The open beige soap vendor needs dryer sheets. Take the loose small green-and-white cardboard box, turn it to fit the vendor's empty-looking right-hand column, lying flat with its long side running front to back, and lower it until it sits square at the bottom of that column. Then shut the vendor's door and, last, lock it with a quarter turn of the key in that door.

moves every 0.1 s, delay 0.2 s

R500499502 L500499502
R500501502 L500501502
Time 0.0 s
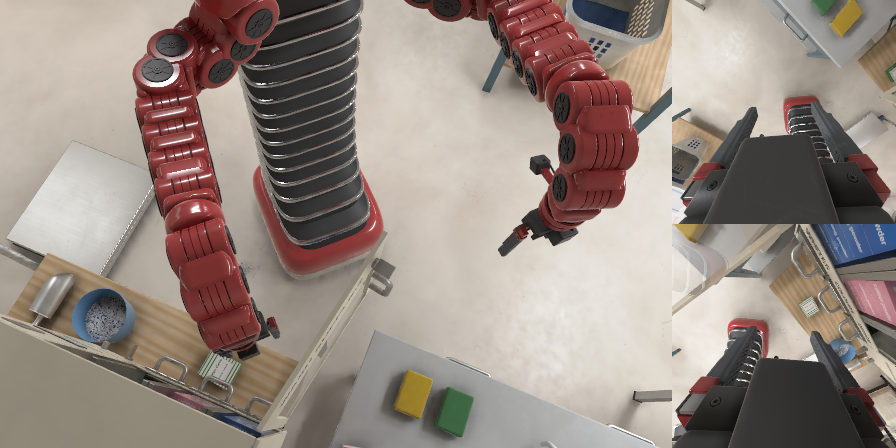C570 R465745279500600500407500463080e447678326 L590723321500600500407500463080e587661370

R500507502e502508498 L500507501e499507498
R500515502e502517498 L500516501e499515497
R500525501e502526498 L500525501e500525498
R500531501e502529498 L500531501e499529498
R500532501e502530498 L500531501e500531498
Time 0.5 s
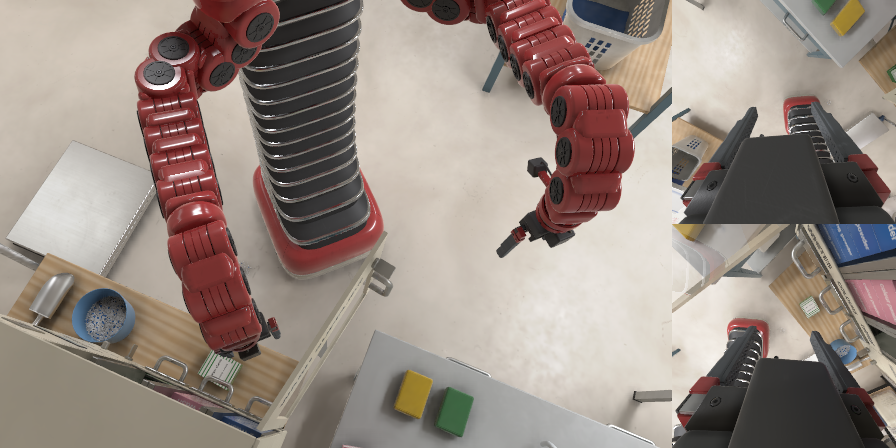C570 R465748280500600500407500463080e447680326 L590727321500600500407500462080e587663370

R500530502e501529499 L500530502e500530499
R500526501e501527499 L500526502e500527499
R500524501e501526498 L500525502e500526499
R500525501e501528498 L500526502e500526499
R500525501e502527498 L500526502e499526497
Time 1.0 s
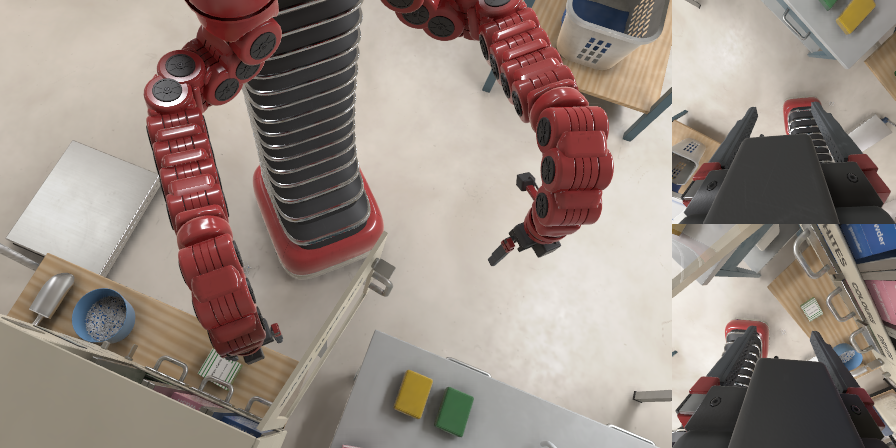C570 R465762280500600500407500463080e448692326 L589740321500600500407500463080e587676370

R500522501e502526498 L500522502e500524498
R500515502e501519497 L500515502e499517498
Le500510498
L500501501
hold
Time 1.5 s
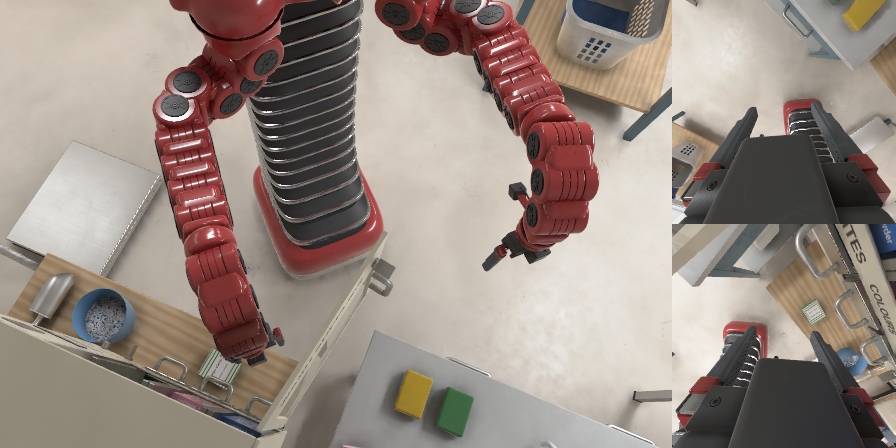C570 R465771279500600500407500463080e447703326 L590749321500600500407500462080e587686370

hold
hold
hold
R505511500498503499500
R510522498496505499500e506517503 Le499498498
R513524497495504499500e512532504
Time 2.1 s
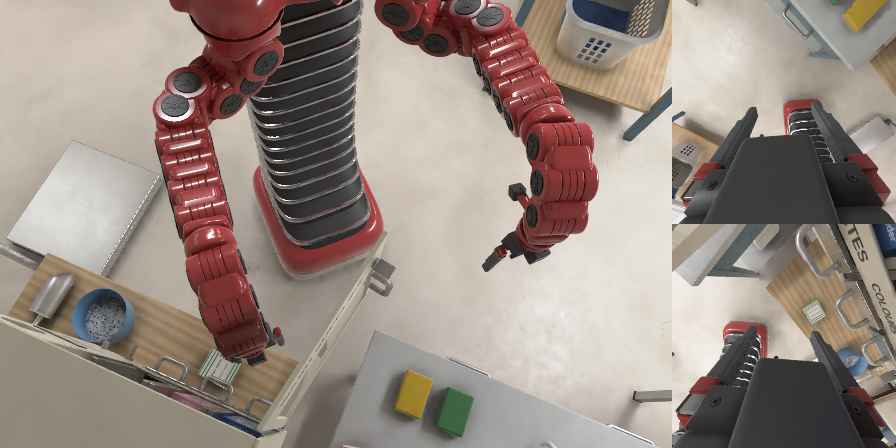C570 R465771280500600500407500463080e447704326 L590749321500600500407500462080e587687370

R511520497496504499500e519543505
R508515499496504499500e523545506
R504516500497505499500e524541507
R503515502498505499500e525534507
R503515501498505499500e523528505
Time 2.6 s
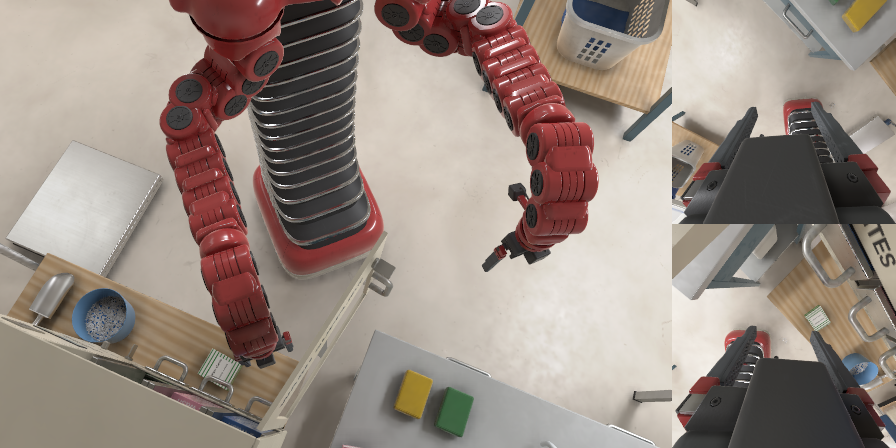C570 R469779278502600495405500468080e452716328 L590749321500600500407500462080e587687370

R504515501498504500500e521523505
R505516501498504500500e518520505
R506516499496504500500e519520507
R507525499494506499500e529530513
R508535499491508498500e539541519
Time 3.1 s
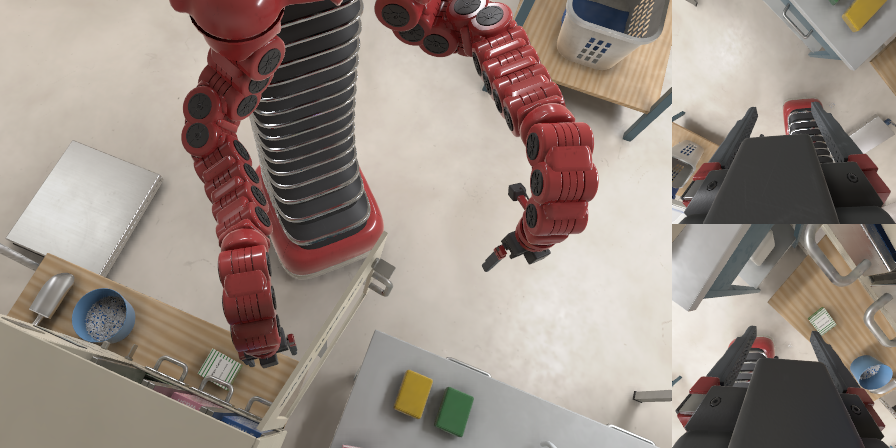C570 R471786278502600492403500474080e461728331 L590749321500600500407500463080e587687370

R507547500489510498500e545551525
R502556500485512498500e545561532
R493561502482513498500e537568540 Le500500498
R483559504479512499500
R474553507477510500500
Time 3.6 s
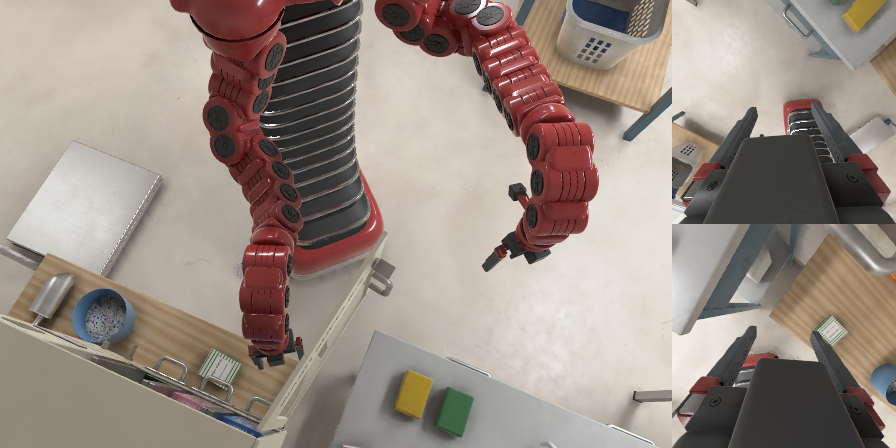C570 R474802276504598479401501485080e476744339 L590749321500600500407500462080e587687370

R465546509475507500500
R459539510474505500500
R451533512474503500500
R446528513474502500500
R441525514475500500500
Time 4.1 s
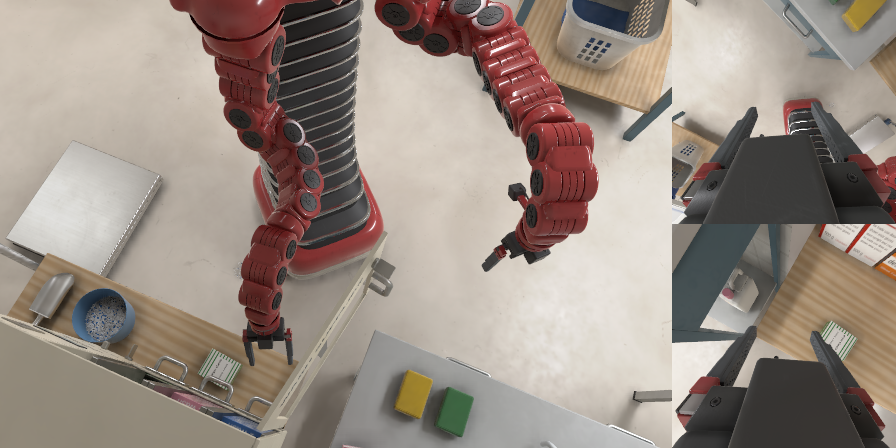C570 R464824279502586450400501498080e483769359 L590749321500600500407500463080e587687370

R437522514477498500500
R435521513481496500500e447545526 L499499501
R435522513485495499500e440539520
R435524513490494499500e435531514
R435526515494495499500e432523511
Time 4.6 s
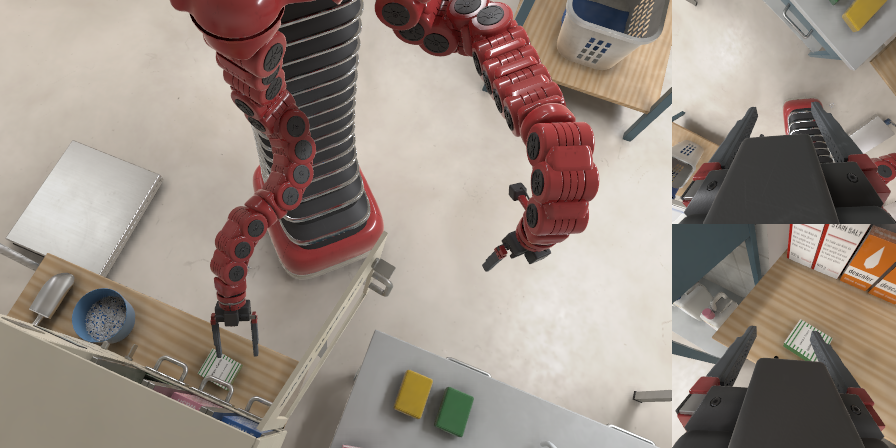C570 R440836285503565424400500496080e469788376 L590749321500600500407500463080e587687370

R434524516496495500500e431515508
R438524518498496499500
R448520516500497500500
R460514513500498500500
R475508508
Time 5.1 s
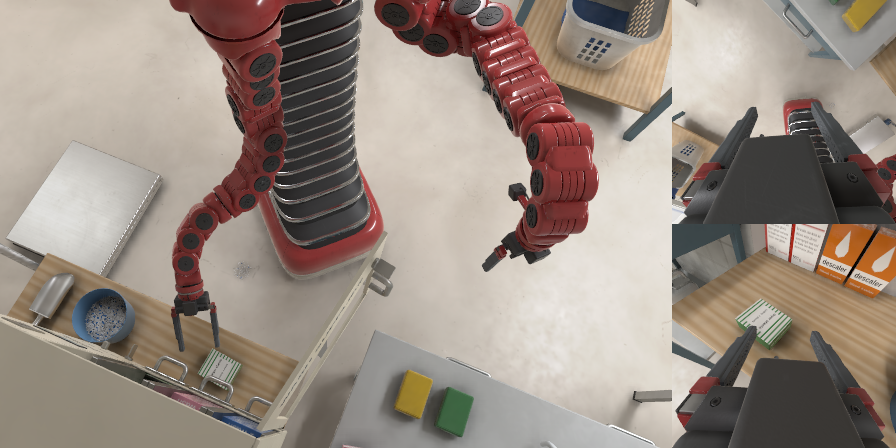C570 R413847291509557418401500488080e442797381 L590749321500600500407500463080e587687370

R487504505
R495501503501500500500
hold
hold
hold
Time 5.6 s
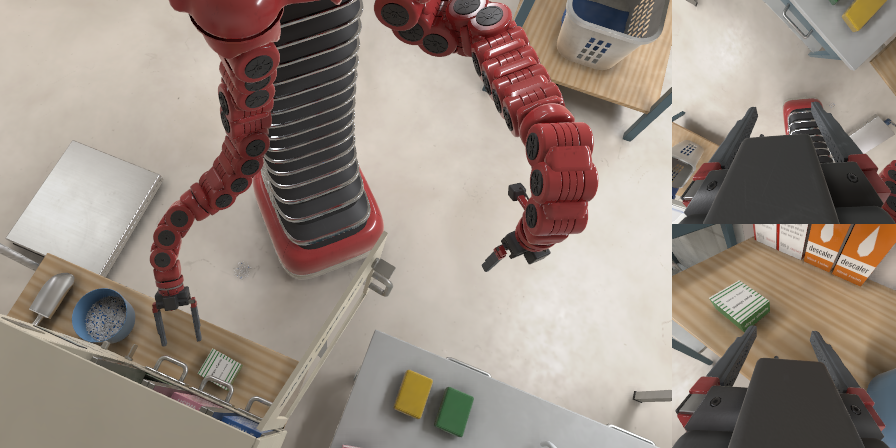C570 R402851295511557419401500487080e430798383 L590749321500600500407500463080e587687370

hold
hold
hold
R500498501
R500497501
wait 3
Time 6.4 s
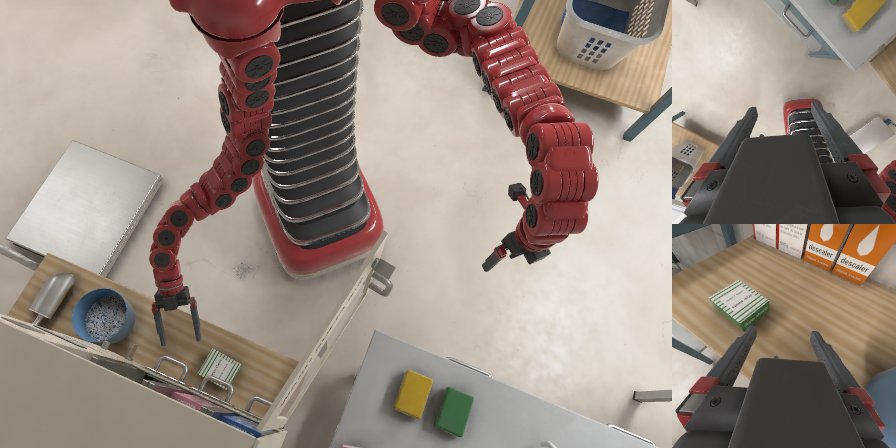C570 R402851295511558419401500487080e430798383 L590749321500600500407500463080e587687370

R504508497
R508517493
R513525489
R516527487500500500500
R519519489
R522511492500500500500
